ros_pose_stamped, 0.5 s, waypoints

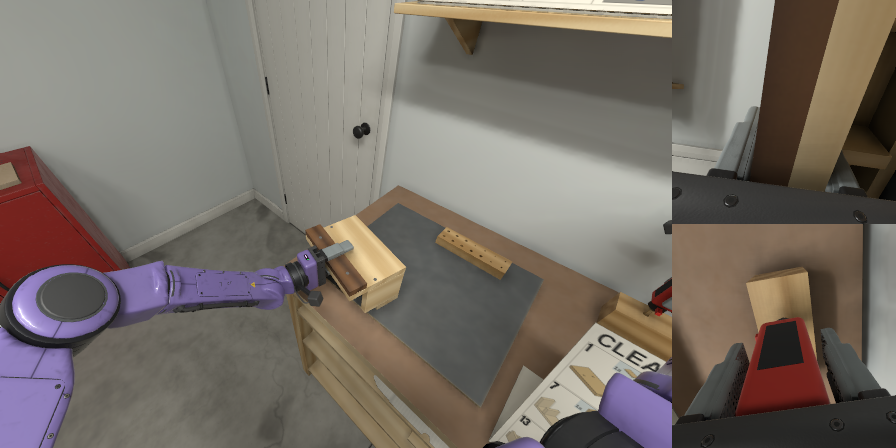R 240 -810 154, 0 0 -100, 50 -87 -1, 64. L 548 -166 145, 26 -97 0, 0 0 -100, 40. Base. Head -15 43. Camera 130 -23 656, 71 -19 -68, -27 -96 0
right_pose: {position: {x: 0.2401, y: -0.8103, z: 0.1544}, orientation: {x: -0.966, y: -0.258, z: 0.002, w: 0.003}}
right_gripper: {position: 0.0641}
left_pose: {position: {x: 0.5482, y: -0.1658, z: 0.1448}, orientation: {x: -0.093, y: 0.701, z: -0.701, w: 0.093}}
left_gripper: {position: 0.0401}
base: {forward: 0.0000, left: 0.0000, turn_left: 0.000}
head: {pan: -0.270, tilt: 0.750}

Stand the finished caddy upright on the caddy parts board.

right_pose: {position: {x: 0.2400, y: -0.8103, z: 0.2004}, orientation: {x: -0.967, y: -0.254, z: 0.002, w: -0.001}}
left_pose: {position: {x: 0.5485, y: -0.1656, z: 0.1451}, orientation: {x: -0.093, y: 0.701, z: -0.701, w: 0.094}}
left_gripper: {position: 0.0000}
base: {forward: 0.0000, left: 0.0000, turn_left: -0.001}
